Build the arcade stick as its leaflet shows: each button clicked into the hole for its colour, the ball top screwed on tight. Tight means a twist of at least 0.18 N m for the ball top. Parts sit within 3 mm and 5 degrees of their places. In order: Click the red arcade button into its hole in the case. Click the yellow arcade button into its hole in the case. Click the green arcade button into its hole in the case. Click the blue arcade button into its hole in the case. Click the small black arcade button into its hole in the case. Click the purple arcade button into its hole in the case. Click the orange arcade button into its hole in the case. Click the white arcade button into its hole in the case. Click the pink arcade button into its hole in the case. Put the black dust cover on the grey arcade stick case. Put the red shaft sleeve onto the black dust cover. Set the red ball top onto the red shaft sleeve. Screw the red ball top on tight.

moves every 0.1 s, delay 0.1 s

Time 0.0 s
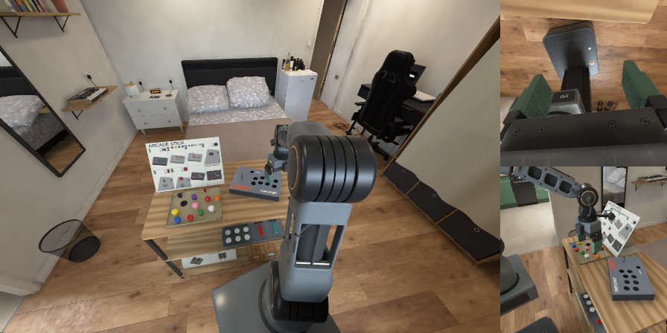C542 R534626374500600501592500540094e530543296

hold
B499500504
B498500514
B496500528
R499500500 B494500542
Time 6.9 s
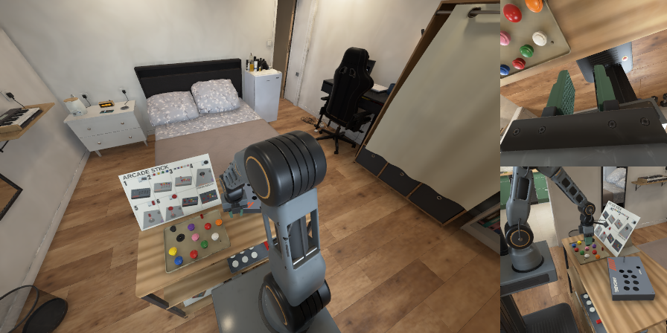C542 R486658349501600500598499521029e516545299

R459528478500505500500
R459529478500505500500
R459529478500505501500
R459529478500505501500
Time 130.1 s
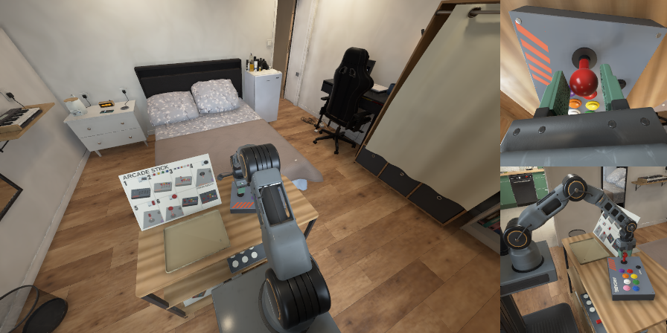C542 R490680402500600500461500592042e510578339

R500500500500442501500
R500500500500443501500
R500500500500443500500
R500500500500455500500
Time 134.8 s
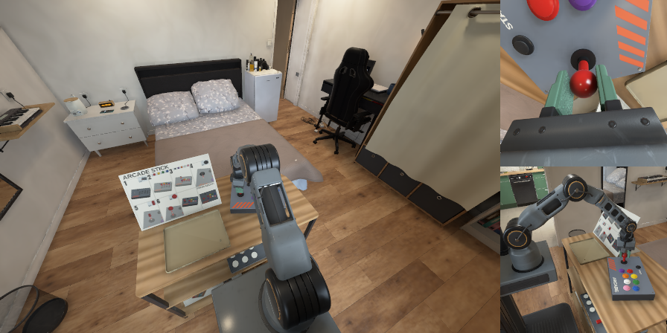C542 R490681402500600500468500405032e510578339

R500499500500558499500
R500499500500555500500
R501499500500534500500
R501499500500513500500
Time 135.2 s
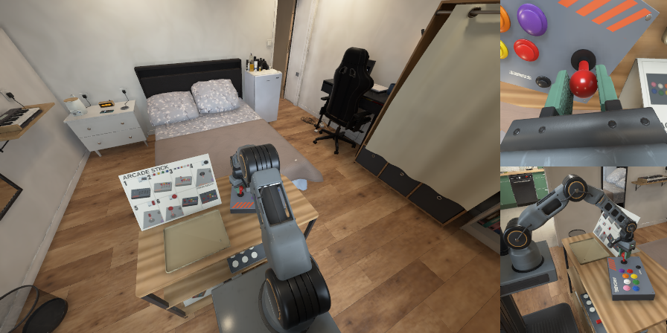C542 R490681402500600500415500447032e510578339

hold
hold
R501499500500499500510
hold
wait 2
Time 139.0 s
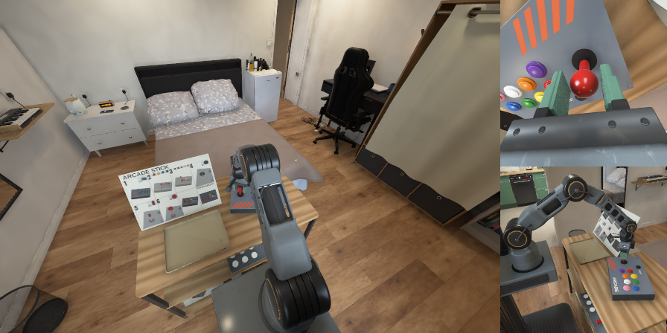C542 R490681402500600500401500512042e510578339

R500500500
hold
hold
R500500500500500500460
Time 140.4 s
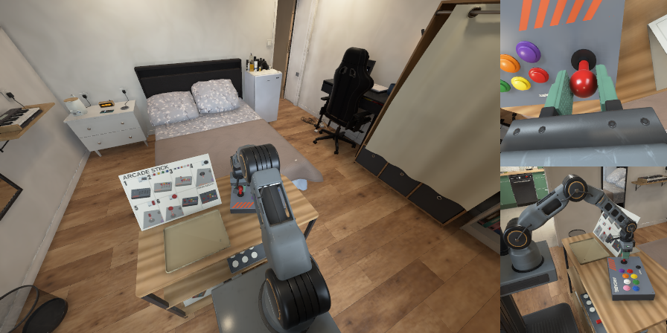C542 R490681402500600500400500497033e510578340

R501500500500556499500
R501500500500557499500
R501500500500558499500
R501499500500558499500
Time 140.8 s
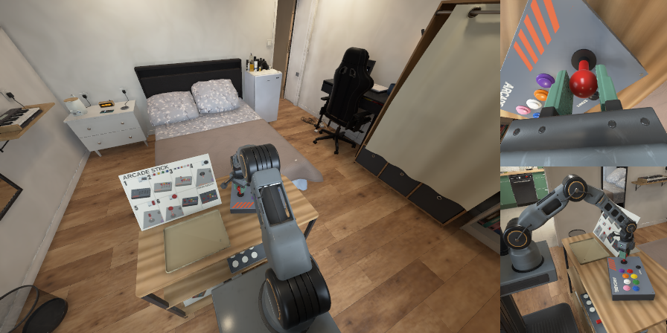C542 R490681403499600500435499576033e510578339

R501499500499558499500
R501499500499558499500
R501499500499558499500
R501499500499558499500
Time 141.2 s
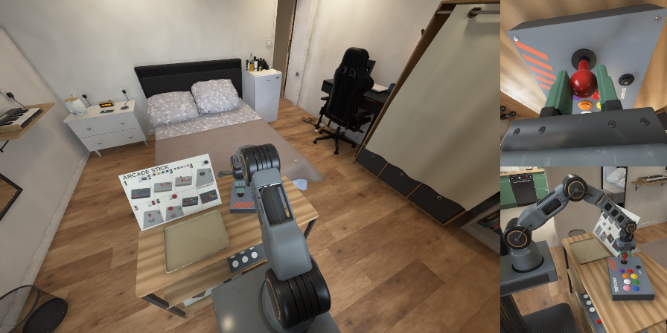C542 R490681403499600501513499599033e510578339

R501499500499558499500
R501499500499558499500
R501499500499557499500
R501499500499558500500
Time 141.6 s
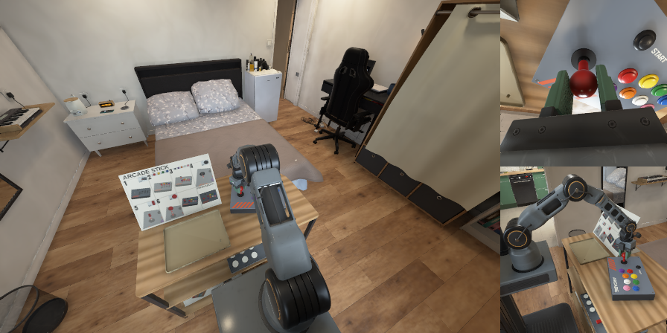C542 R490681403500600501576500565033e510578339

R501499500500558500500
R501499500500558500500
R501499500500558499500
R501499500500558499500
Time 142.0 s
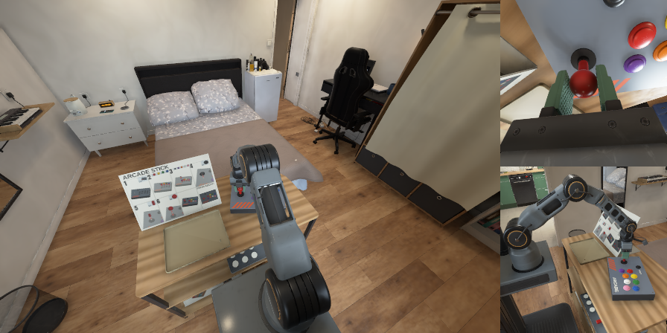C542 R490681402500600500599500487033e510578339

R501499500500558499500
R501499500500558499500
R501499500500558499500
R501499500500558499500
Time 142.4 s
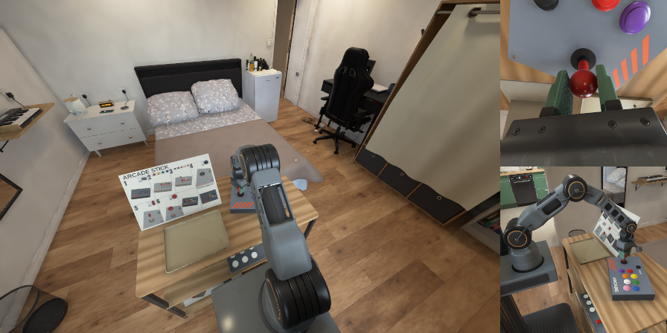C542 R490681403499600500548501412033e510578339

R501499500499558499500
R501499500499558499500
R501499500499558499500
R501499500499558499500
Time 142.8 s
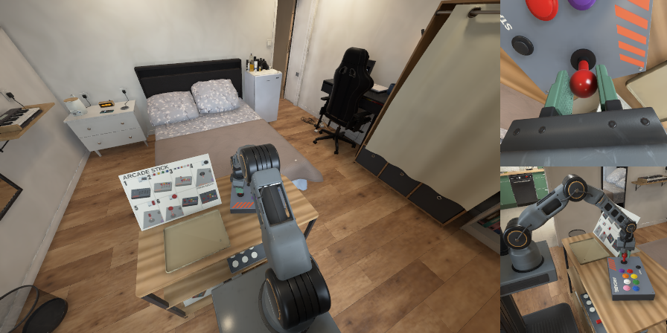C542 R490681403499600501467501405033e510578339

R501499500499558499500
R501499500499554499500
R501499500499535500500
R501499500500514500500
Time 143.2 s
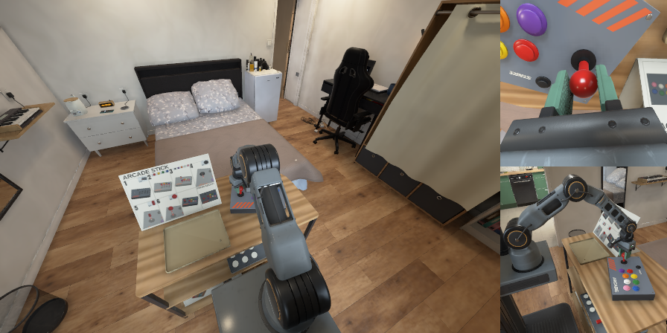C542 R490681402500600500414500450033e510578340

hold
hold
R501499500500499500510
R501499500500499500509
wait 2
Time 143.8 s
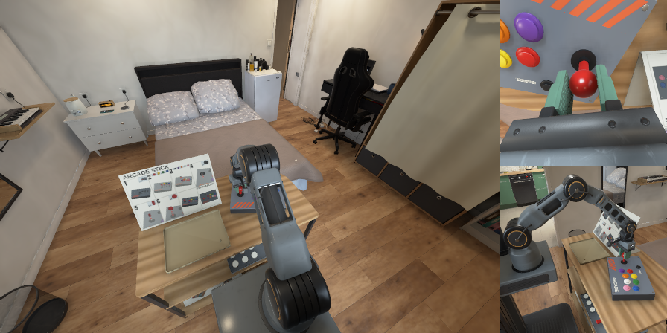C542 R490681402500600500412500452033e510578339

hold
hold
R500500500500496500500
R500500500500477500500
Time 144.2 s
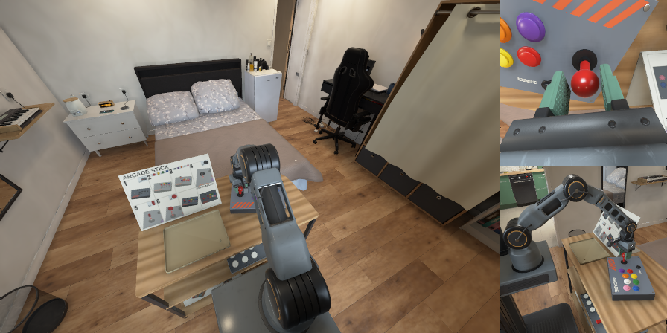C542 R490681402500600500414500450042e510578339

R500500500500456500500
R499500500500444500500
R500500500499442501500
R500500500499441501500
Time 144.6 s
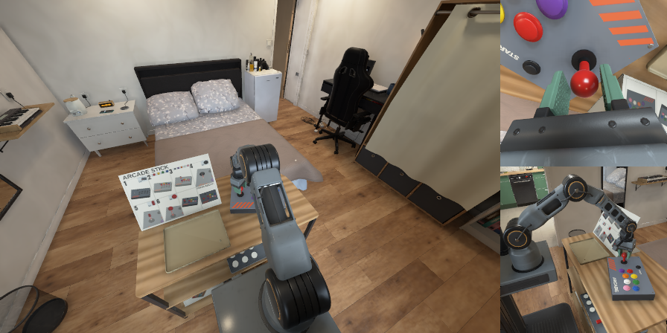C542 R490681402500600500468500405042e510578340

R500500500500442501500
R500500500500443500500
R500500500500442500500
R500500500500442501500
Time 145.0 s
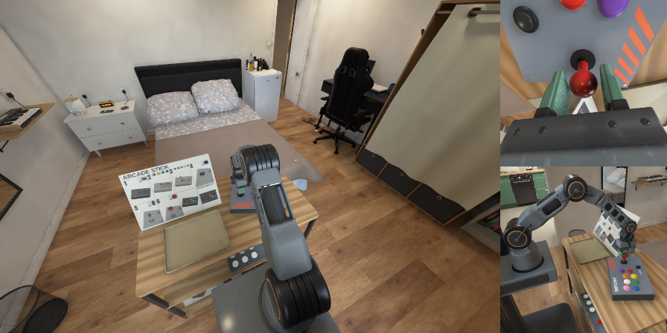C542 R490681403500600500549500413042e510578340

R500500500500442501500
R501500500500443500500
R500500500500443500500
R500500500499442500500
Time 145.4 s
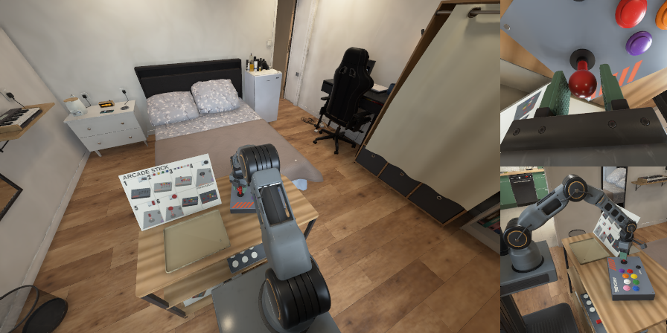C542 R490681402500600500595500467042e510578339

R500500500499442501500
R500500500500442501500
R500500500500442501500
R500499500500442500500
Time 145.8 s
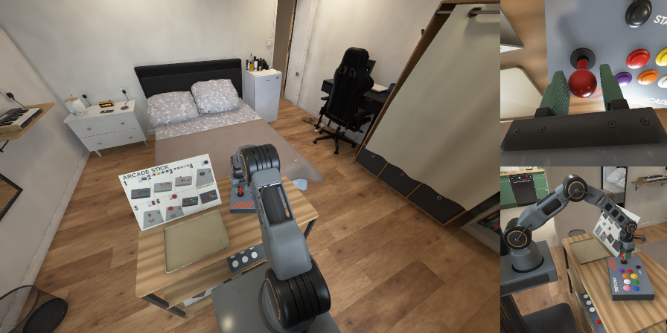C542 R490681402500600500587500549042e510578340

R500500500500442500500
R500500500500442501500
R500500500500442501500
R500500500500443500500
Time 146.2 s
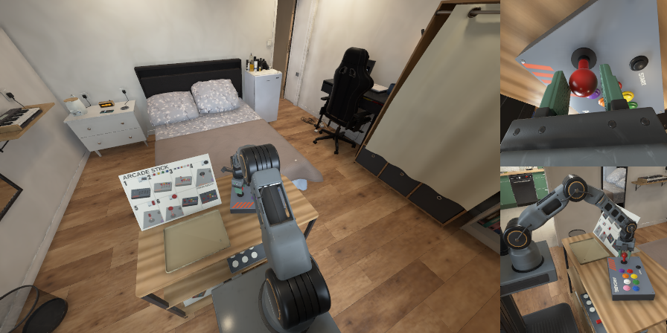C542 R490681403500600500512500599042e510578340

R500500500500443500500
R500500500500442500500
R501500500500442501500
R500500500500442501500
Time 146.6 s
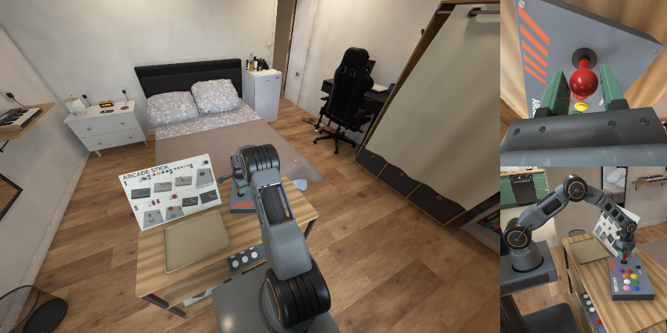C542 R490681402500600500434500575042e510578340

R500500500500443501500
R500500500500442500500
R500500500500446500500
R500500500500465500500
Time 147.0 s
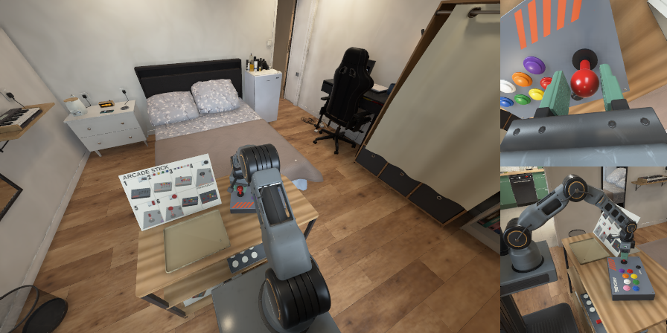C542 R490681403500600500400500503042e510578340

R500500500500487500500
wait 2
R500500500500500500460
R500500500500500500460
R500500500500500500460
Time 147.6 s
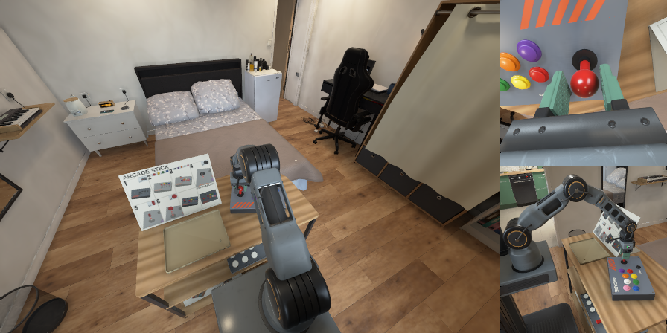C542 R490681402500600500400500491042e510578340

hold
R501500500500500500465
hold
R501500500500504500500
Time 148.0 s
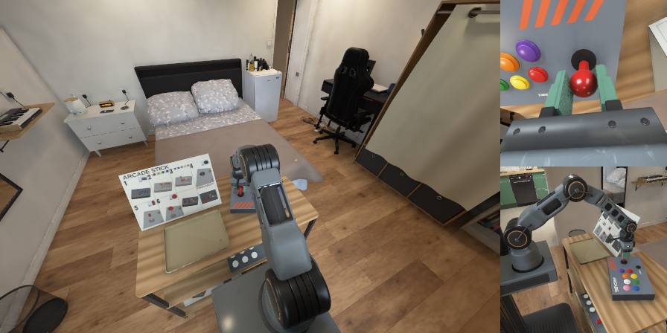C542 R490681402500600500400500491033e510578340

R501500500500522500500
R501500500500542500500
R501500500500553500500
R501500500500555499500
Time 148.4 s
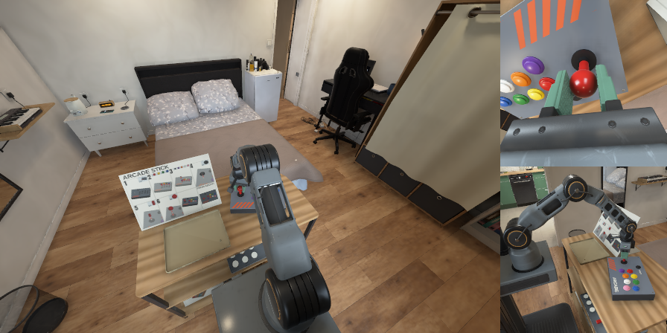C542 R490681402500600500408500540033e510578340

R501500500500555499500
R502500500500555499500
R502500500500555499500
R502500500500555499500
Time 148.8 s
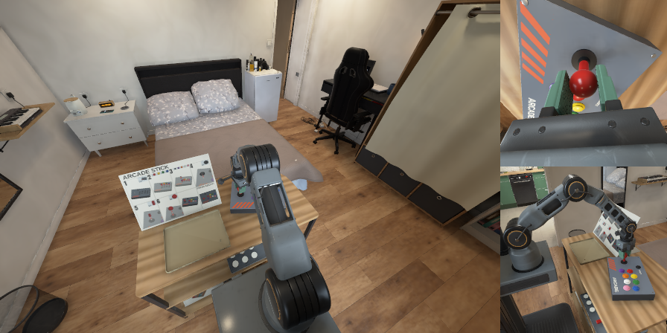C542 R490681403499600500455499589033e510578340

R502500500500555499500
R502500500499554499500
R502500500499555499500
R502499500500555499500
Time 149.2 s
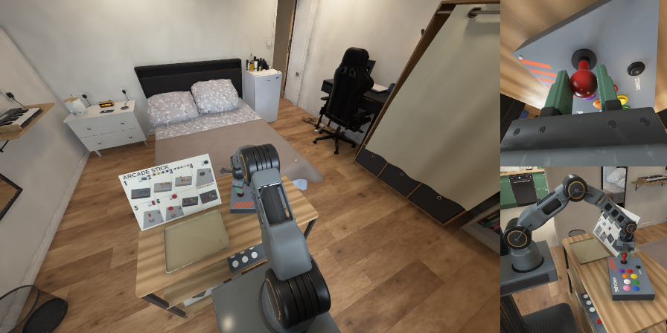C542 R490681403500600501531500595033e510578340

R502499500500555499500
R502499500500555499500
R502499500500555499500
R502499500500555499500
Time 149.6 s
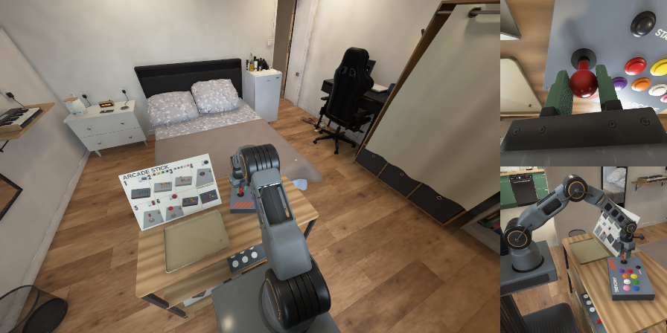C542 R490681402500600500590500544033e510578339

R502499500500555499500
R502499500500554499500
R502499500500555499500
R502499500500555499500
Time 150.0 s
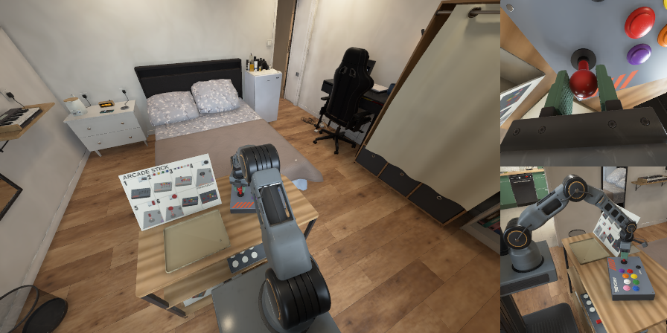C542 R490681403499600500595501468033e510578340

R502499500499555499500
R502499500499555499500
R502499500499555498500
R502499500499555498500
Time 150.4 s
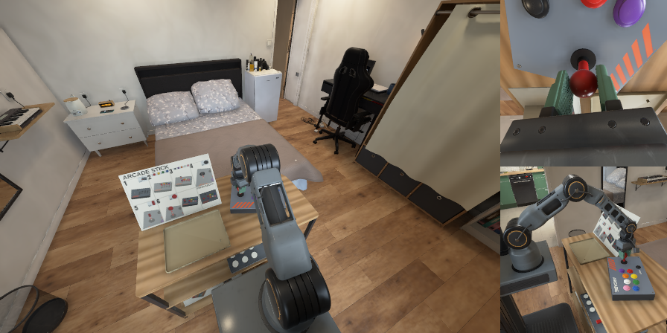C542 R490681403499600501534501406033e510578340

R502499500499554499500
R501499500499555499500
R501499500499556499500
R501499500500555499500
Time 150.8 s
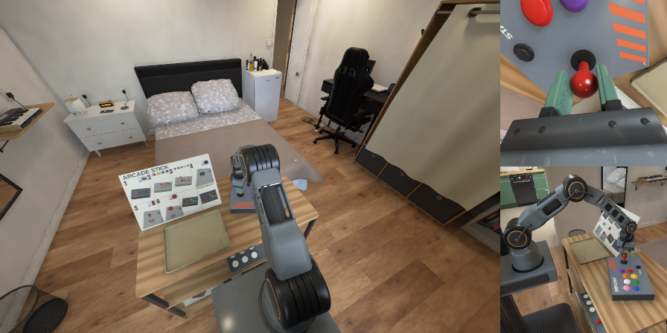C542 R490681402500600499458499409033e510578340

R500499501501545500500
R500499501501534500500
R500499501501524500500
R500499501500516500500
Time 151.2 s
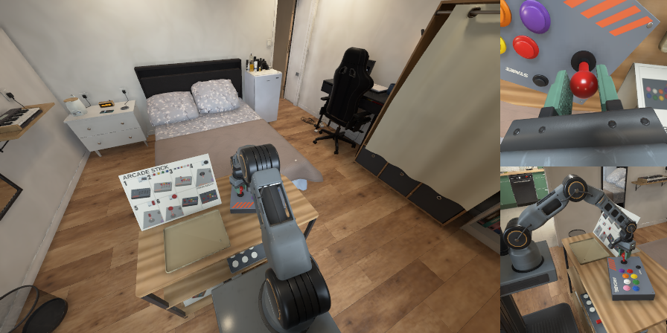C542 R490681402500600500422500438034e510578340

R501499501500509500500
hold
hold
R501500501500500499527
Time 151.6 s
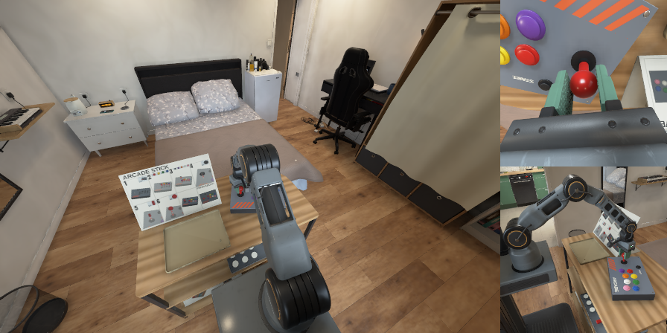C542 R490681402500600500416499446033e510578340

hold
hold
R500500501501500500500
hold
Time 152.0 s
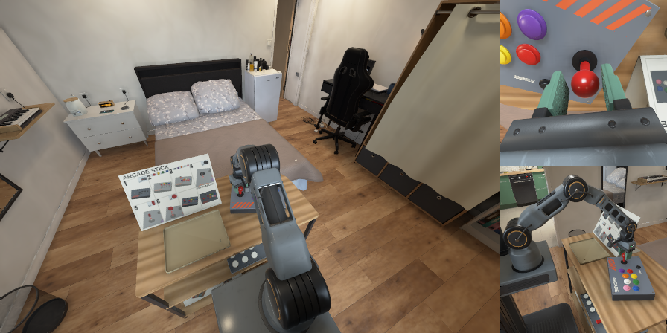C542 R491681402500600499416500446050e510578340

hold
R500498500
R500491500
R500482499
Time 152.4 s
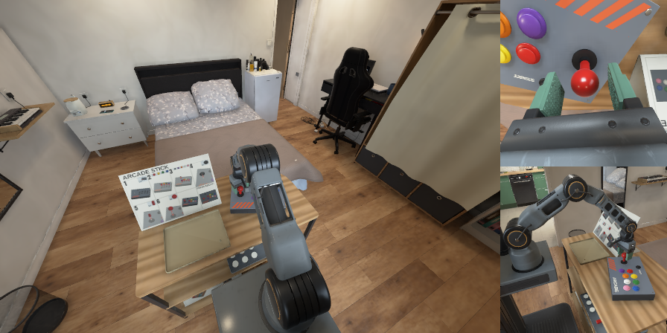C542 R490679402500600500416500446060e510577339

R501470499
R501462500
R500457500
R500458500
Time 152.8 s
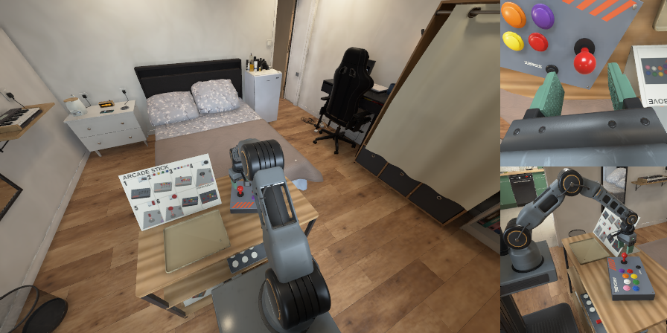C542 R491665402500600500416500446060e511570334

R500465500
R500474500
R500486500
hold
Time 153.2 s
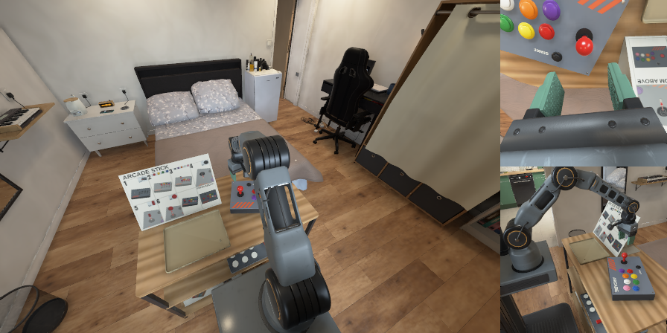C542 R491653402500600500416500446060e513565330

hold
hold
hold
hold
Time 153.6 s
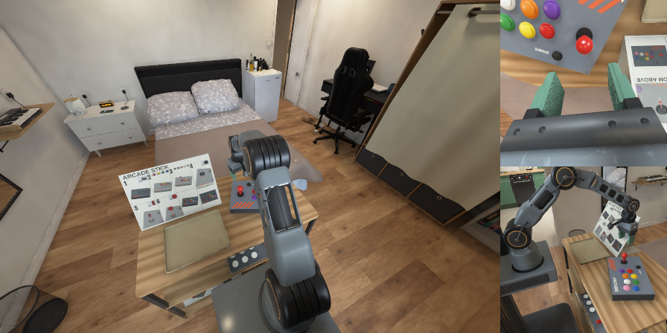C542 R491653402500600500416500446060e513565330

hold
hold
hold
hold
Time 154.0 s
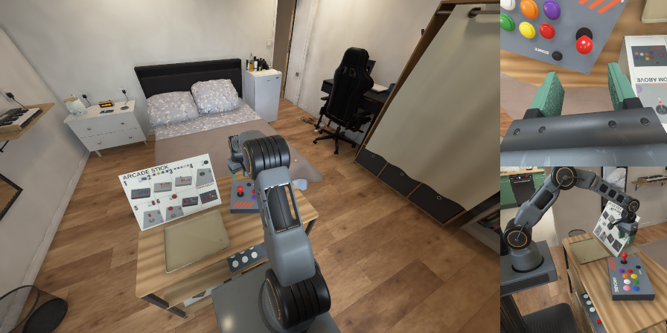C542 R491653402500600500416500446060e513565330

done
